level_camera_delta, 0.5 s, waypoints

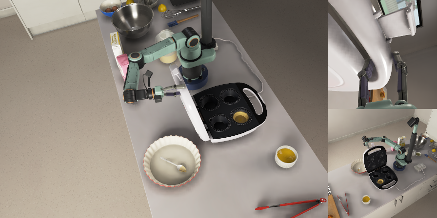R -43 985 831, 99 7 12, 9 -99 -13, 36. Camera 1345, -9 79 60, 99 11 0

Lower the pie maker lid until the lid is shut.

R590489526490499535464
